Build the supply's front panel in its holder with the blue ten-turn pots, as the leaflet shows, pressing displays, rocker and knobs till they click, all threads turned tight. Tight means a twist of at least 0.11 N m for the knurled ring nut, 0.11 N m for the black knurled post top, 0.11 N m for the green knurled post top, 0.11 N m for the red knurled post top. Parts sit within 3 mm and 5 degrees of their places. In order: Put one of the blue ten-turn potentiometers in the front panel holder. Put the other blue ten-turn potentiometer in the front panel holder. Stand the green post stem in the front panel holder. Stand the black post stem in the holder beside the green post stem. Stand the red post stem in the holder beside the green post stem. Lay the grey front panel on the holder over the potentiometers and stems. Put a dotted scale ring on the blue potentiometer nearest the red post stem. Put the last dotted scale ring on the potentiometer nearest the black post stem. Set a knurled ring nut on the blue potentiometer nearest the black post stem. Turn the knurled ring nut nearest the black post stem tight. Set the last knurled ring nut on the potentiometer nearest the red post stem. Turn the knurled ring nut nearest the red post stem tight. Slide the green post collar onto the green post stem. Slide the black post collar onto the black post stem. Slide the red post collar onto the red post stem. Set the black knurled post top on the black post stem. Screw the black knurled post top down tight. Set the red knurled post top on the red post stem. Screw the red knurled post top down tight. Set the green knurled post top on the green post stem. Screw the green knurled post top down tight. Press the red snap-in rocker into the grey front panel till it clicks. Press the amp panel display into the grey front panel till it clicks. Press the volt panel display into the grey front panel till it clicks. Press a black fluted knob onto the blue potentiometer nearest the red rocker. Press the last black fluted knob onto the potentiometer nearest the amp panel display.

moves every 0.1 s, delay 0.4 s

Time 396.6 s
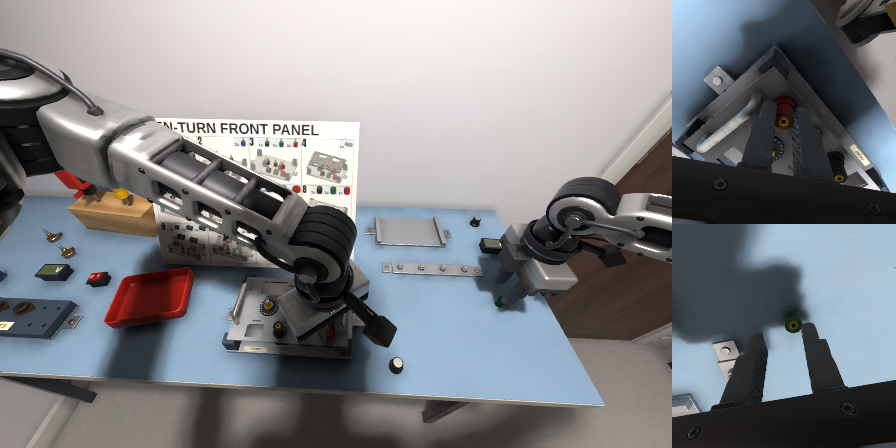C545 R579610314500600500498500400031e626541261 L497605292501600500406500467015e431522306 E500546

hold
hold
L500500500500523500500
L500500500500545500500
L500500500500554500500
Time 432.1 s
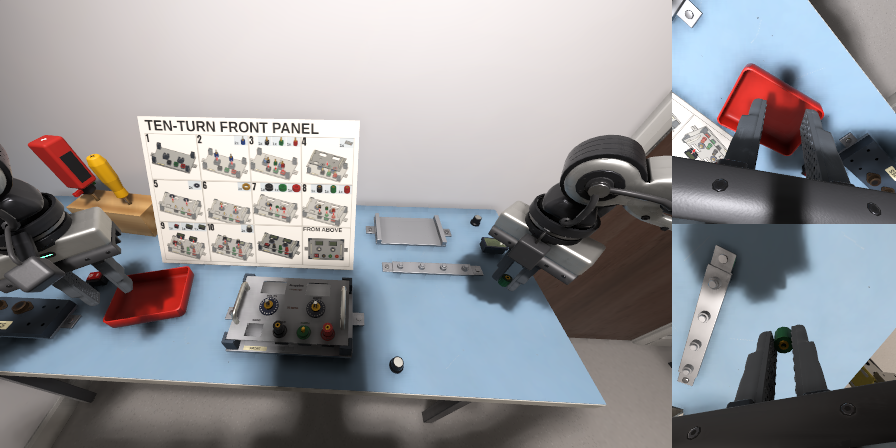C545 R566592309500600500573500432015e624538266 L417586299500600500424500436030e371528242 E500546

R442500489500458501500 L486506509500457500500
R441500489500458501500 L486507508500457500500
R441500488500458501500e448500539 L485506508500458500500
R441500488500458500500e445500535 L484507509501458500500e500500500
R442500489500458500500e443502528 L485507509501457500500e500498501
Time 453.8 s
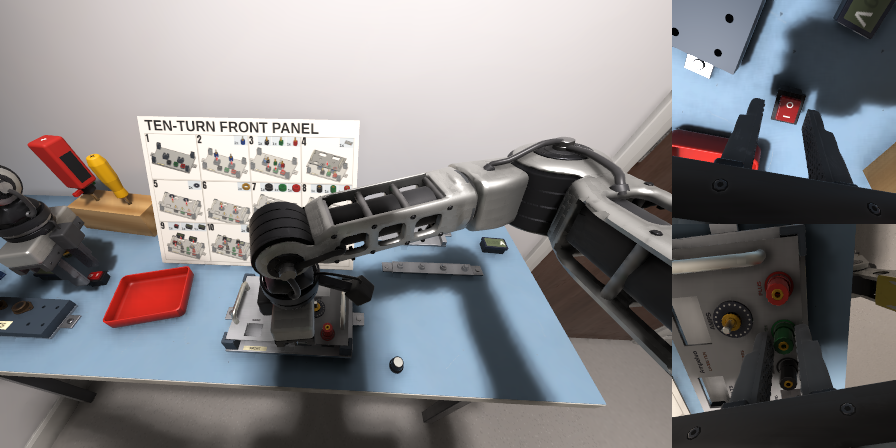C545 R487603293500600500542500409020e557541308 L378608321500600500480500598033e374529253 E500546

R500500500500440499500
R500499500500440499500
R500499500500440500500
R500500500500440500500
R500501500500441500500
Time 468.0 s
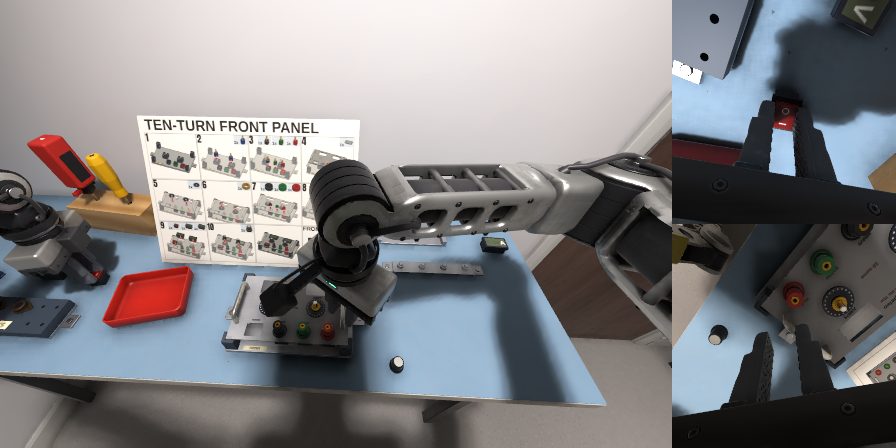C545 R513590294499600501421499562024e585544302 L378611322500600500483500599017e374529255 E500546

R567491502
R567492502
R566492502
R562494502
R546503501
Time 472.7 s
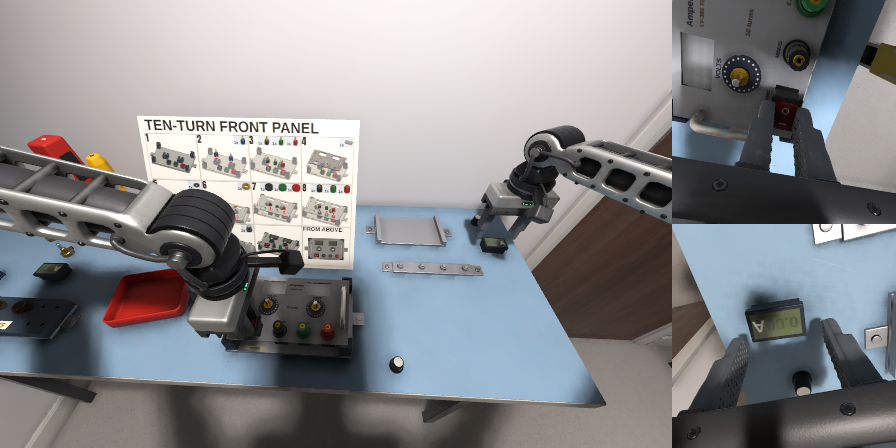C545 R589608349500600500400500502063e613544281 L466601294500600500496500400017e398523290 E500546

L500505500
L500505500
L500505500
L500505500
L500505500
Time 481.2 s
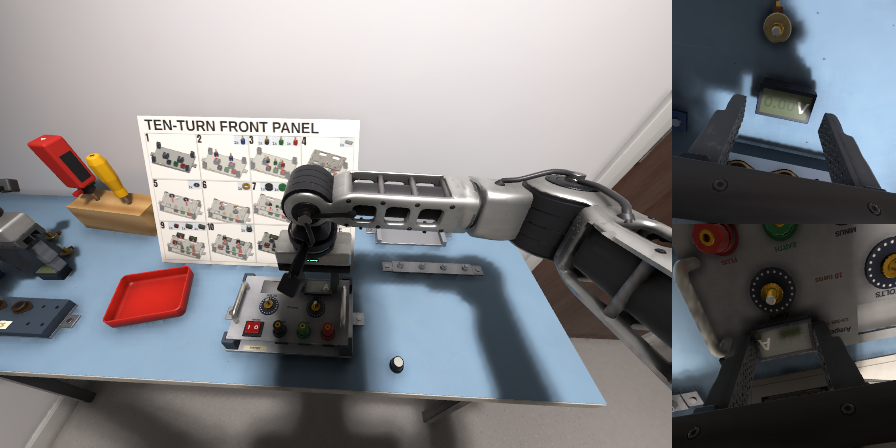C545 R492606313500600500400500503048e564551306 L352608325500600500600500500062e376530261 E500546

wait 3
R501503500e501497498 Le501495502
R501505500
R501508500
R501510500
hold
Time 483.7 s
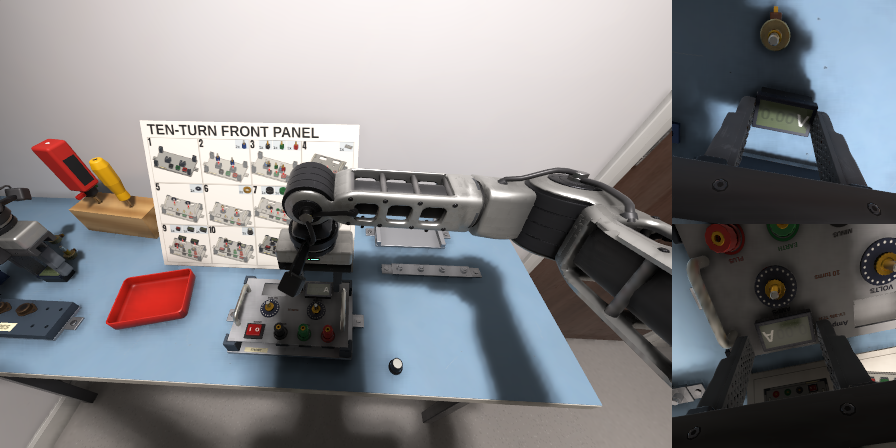C545 R493600313500600500400500503054e566548306 L352614326500600500600500500048e377532263 E500546

R559493488
R561499487
R561501487
R560501487
R560501487
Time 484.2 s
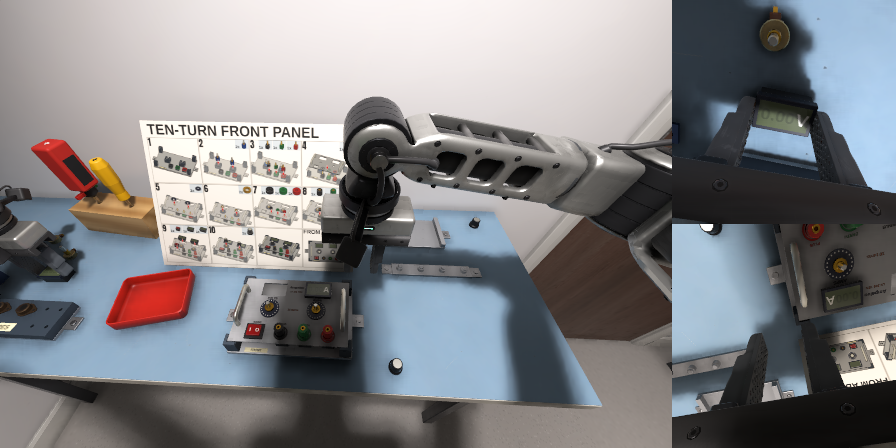C545 R519584308500600500400500503030e590541300 L352614326500600500600500500048e377533263 E500546

R560501488
R560501488
R559503488
R555506488
R541510491
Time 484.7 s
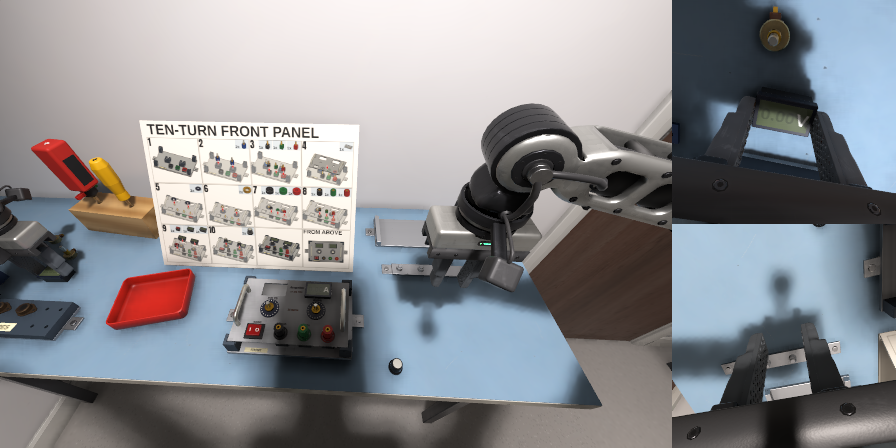C545 R549584302500600500400500503030e618539275 L352614326500600500600500500048e377533263 E500546

R526513495
R512509498
R504503500
hold
R500500500
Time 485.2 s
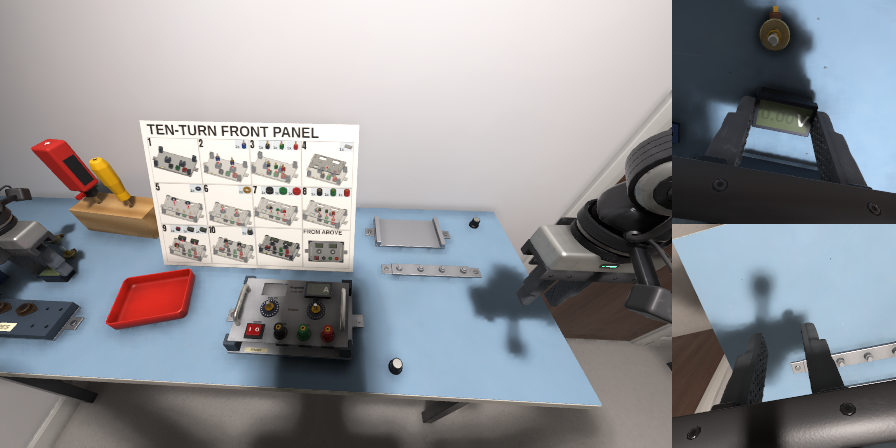C545 R576587297500600500400500503030e630533248 L352614326500600500600500500048e377533263 E500546

R500500500500499500500 L500497500
R500496504501491500500 L500486500
R501493509502481500500 L502472500
R502495518502471499500 L509458499
R504500526502463499500 L518451498
R505504532503459499500 L532455496
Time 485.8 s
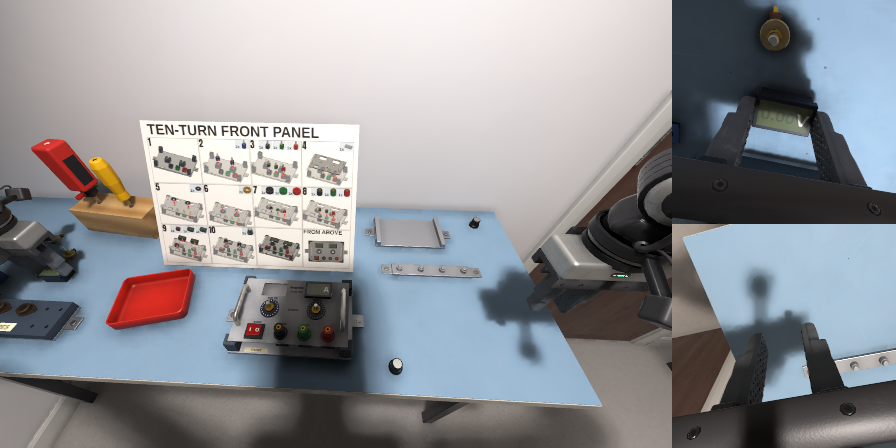C545 R578588297500600500400500498030e630533247 L352611326500600500600500499048e377532262 E500546

R505507535503458498500 L546465495
R505509537503458497500e494505521 L555479494499501500500
R505510537503458497500 L560491494
R505510537504457497500 L562498493e501496501
R505511537504457496500 L562500493e502493505
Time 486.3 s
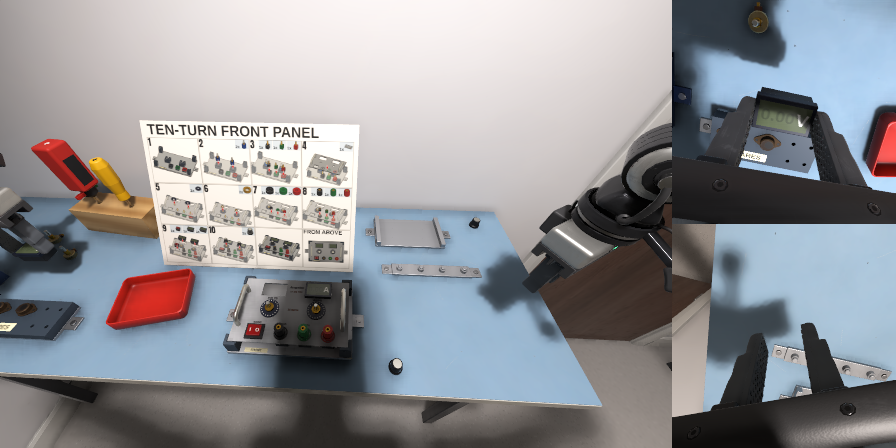C545 R580588310500600504418503442030e628536256 L362591325500600501600500500048e374526253 E500546

R505512538503458495500 L563501493
R505511539503458495500 L563502493
R505511538503458494500 L563501494
R506511538504458494500 L563501494500501499500
R506512538504458494500 L562501493
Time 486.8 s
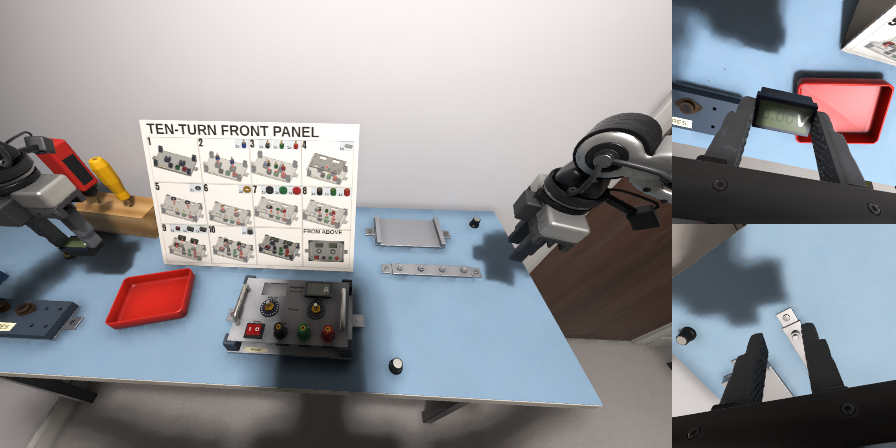C545 R582594332501599511492511401030e623539267 L398586321499600500600501499048e374524253 E500546

R506512537503458493500 L562501493e519488534
R505512536503459492500 L562501494
R504513535504459492500 L561501494
R504515532504459491500 L561504493
R504515529503461491500 L559509493500501500500
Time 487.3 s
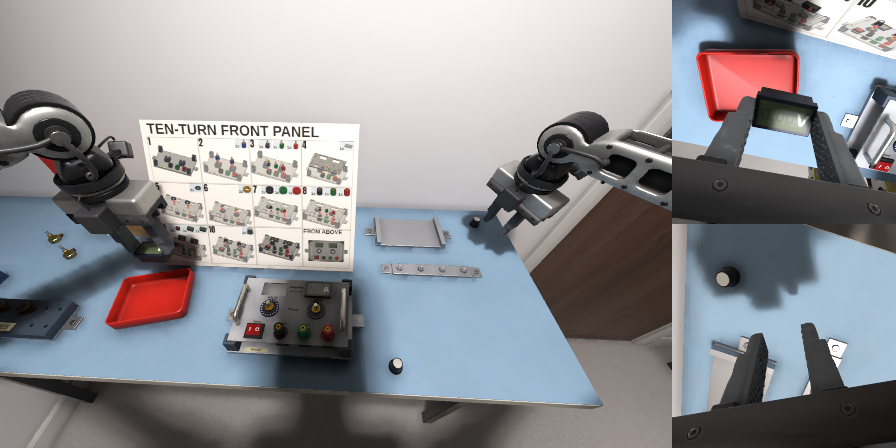C545 R585600353500599517566512426030e616542278 L432586318499600500600501498048e381519268 E500546

R503514520503469493500 L553521494e540502537
R502512511502478495500 L543532496e537508531
R501508504501488497500 L526533498
L510528499
L502517500
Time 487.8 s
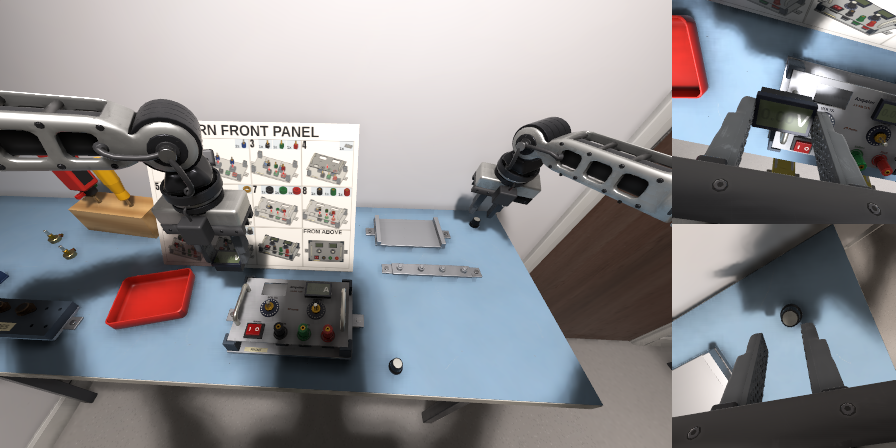C545 R587608369500597523599503487030e607545287 L464591315499600500600501497048e399517290 E500546

hold
hold
hold
L499500500
hold
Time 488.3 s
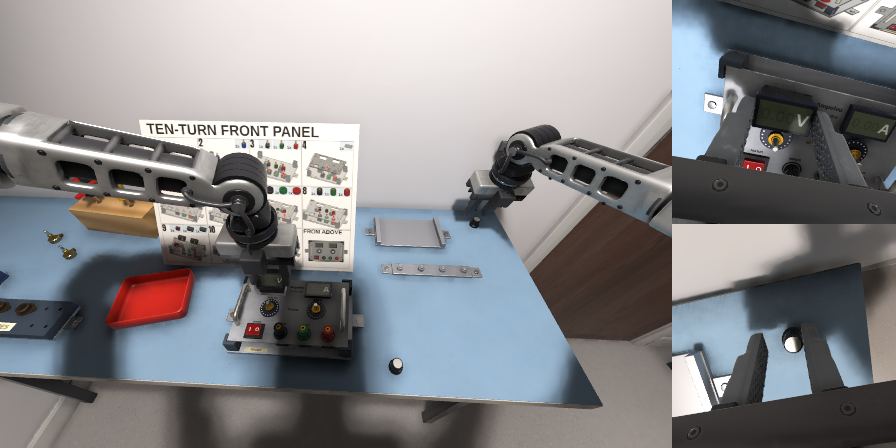C545 R587610370500597524600500497030e606546288 L471603314499600500600501497048e406522296 E500546

hold
L499500500
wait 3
L501500500500501500500
L502501499500502499500
L502503498500502499500
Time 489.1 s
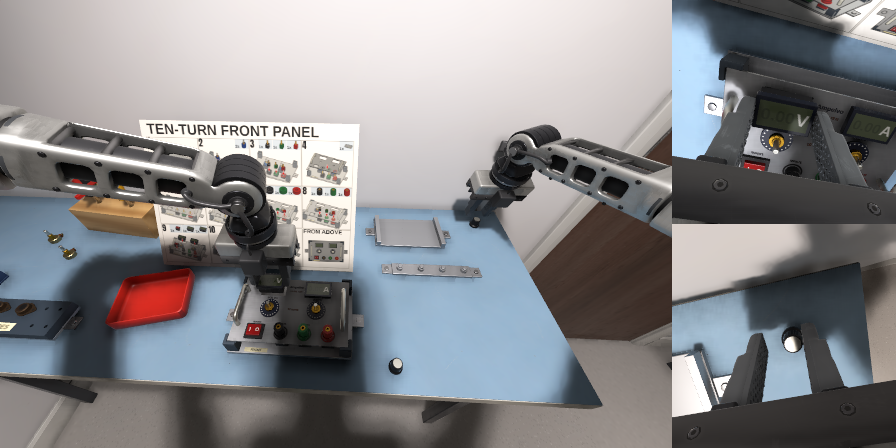C545 R587610370500597524600500497030e606546288 L471603314499600500600501497048e406522296 E500546

L501504499
L500505500
L500505500
L500506500
L500500500
hold
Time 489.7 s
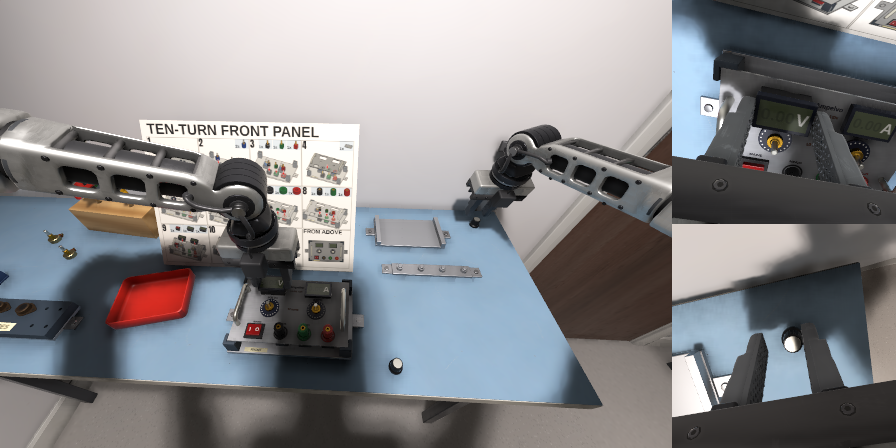C545 R587610370500597524600500497030e606546288 L471604314500600500600500495048e406523296 E500546

hold
hold
hold
hold
L500500500
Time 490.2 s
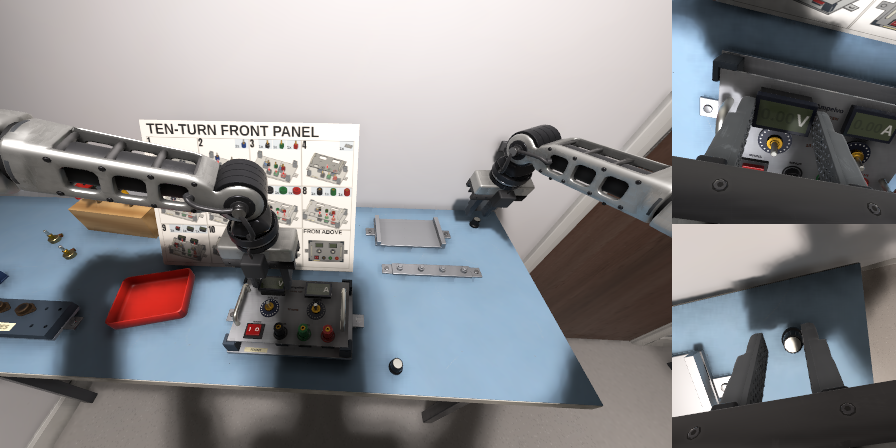C545 R587610370500597524600500497030e606546288 L471604314500600500600500495048e406523296 E500546

L500501500
L500502501
L500503501
L499503501
L498502500
hold
L499501499
L500501498
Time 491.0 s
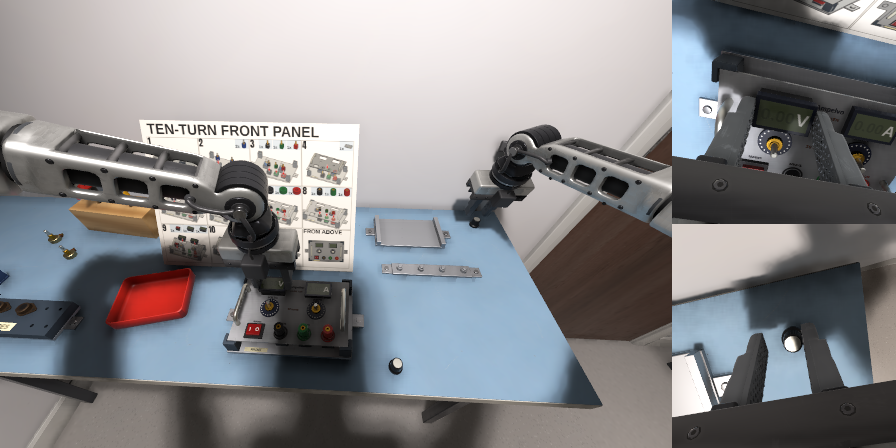C545 R587610370500597524600500497030e606546288 L471605314500600500600500495048e406523296 E500546

L501502499
L502501500
hold
L501500501
L500501501
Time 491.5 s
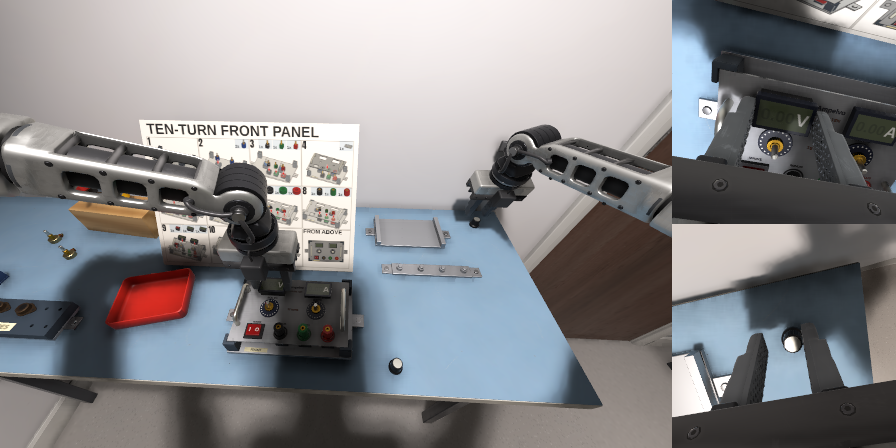C545 R587610370500597524600500497030e606546288 L471606314500600500600500495048e406524296 E500546

L500501501
hold
L500501500
hold
hold
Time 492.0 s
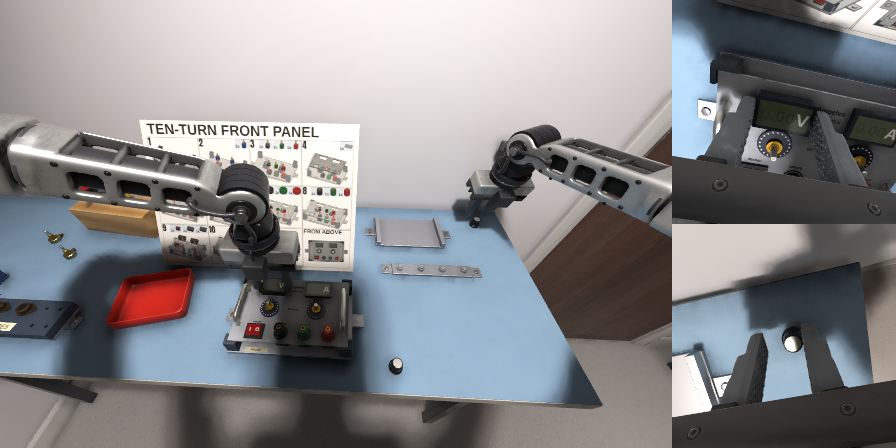C545 R587610370500597524600500497030e606546288 L471606314500600500600500495048e406524296 E500546

hold
L500503500
L500507500
L500509500
L500509500
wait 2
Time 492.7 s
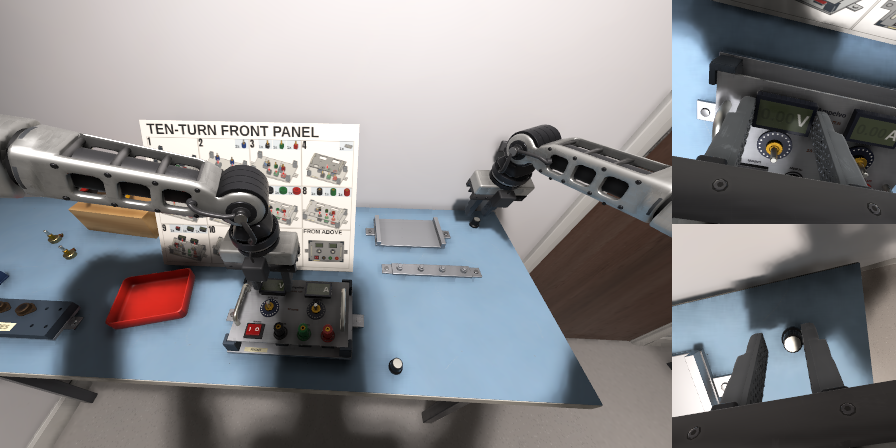C545 R587610370500597524600500497030e606546288 L471607314500600500600500495048e406525296 E500546

L500504500
L500501500
L500500500
hold
hold
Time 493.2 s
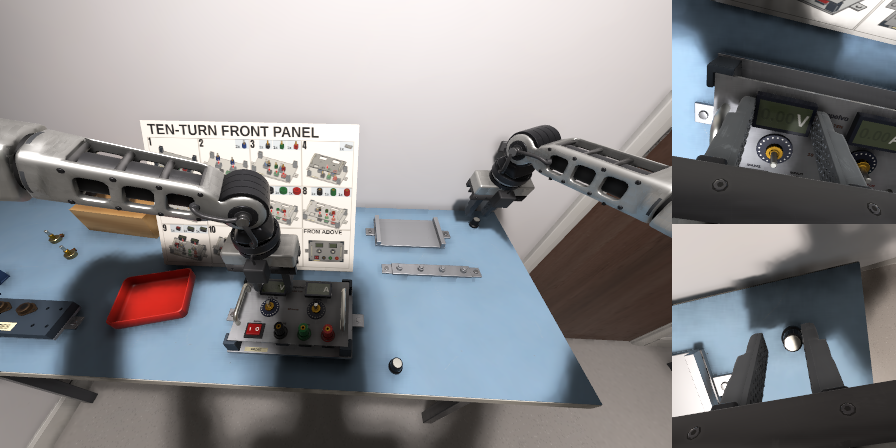C545 R587610370500597524600500497030e606546288 L471608314500600500600500495048e406525296 E500546

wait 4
L501500500
hold
hold
R503505495493500500500 L501500500500500500510
R505510491488499500500 L501500500500500500506
R502514494491499501500
R500516498 L499498500
R500511499 L499485500
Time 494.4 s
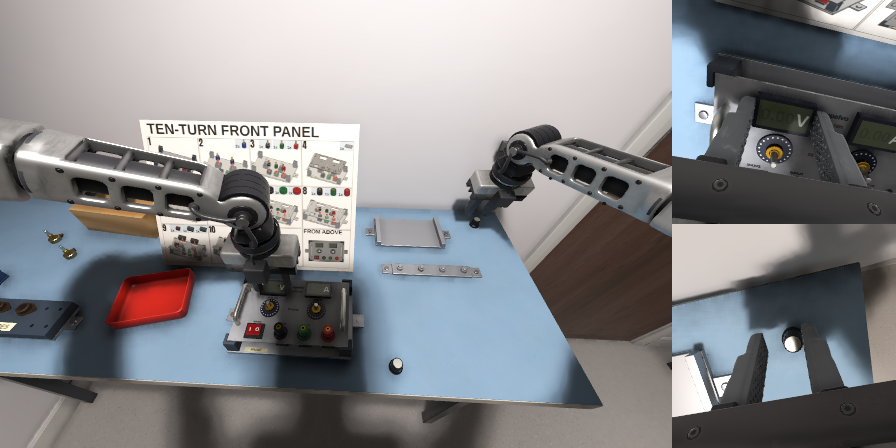C545 R588611369501598520600500497030e605546289 L471608314500600500600500495058e407525297 E500546

R500504500500500499470 L497471499
L488458495
R500499500 L476452491
L461460486e463481465
L450473481499500500476
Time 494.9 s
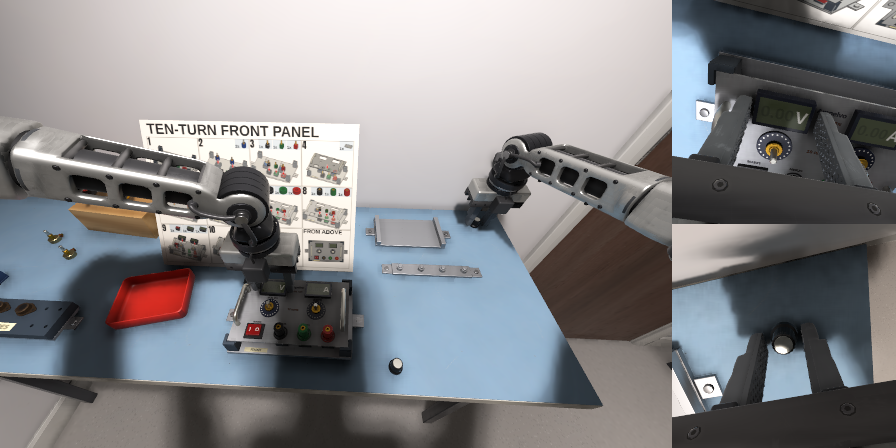C545 R588617367500599512600500498022e601548291 L471602314500600500600500495054e405522295 E500546

L443487478
L440497477
L440503477
L443506479
L456511483
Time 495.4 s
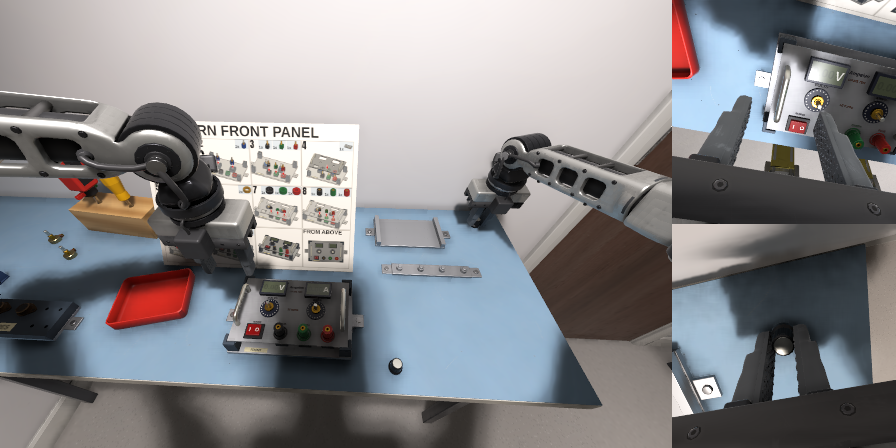C545 R588617367500599512600500498018e601548291 L453584307501600501600499495036e385516274 E500546

L472515489
L486511494
hold
hold
hold
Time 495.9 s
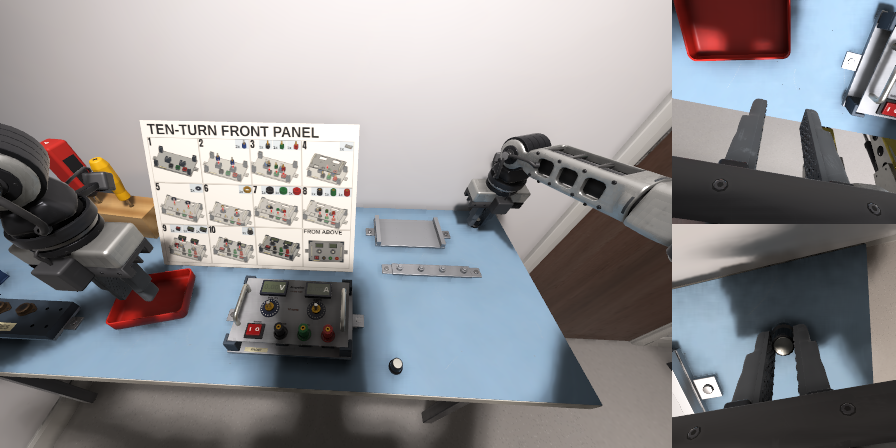C545 R588617367500599512600500498018e602548291 L425587296501600500600499495030e372527245 E500546

R495488498
R487477494
R470476484
R453483475
R445488471
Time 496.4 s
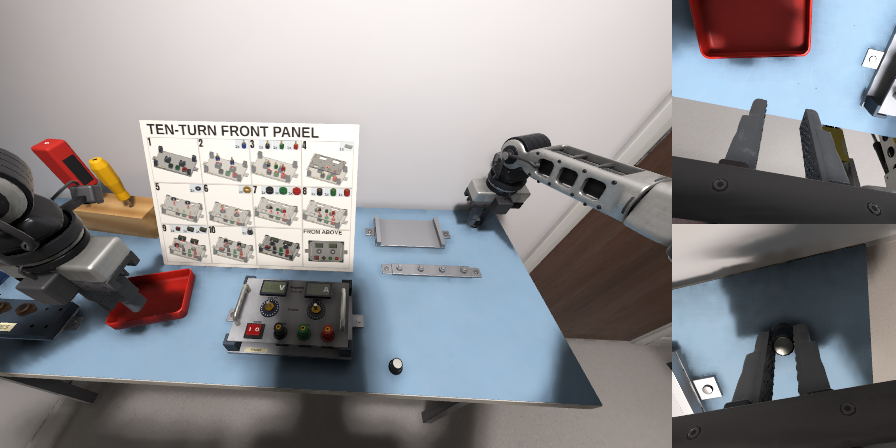C545 R587615367500599512600500498018e602547291 L423589295500600500600500495030e372528244 E500546

R443492470499501501500
R443494470
R442494470
R441494470
R442494471
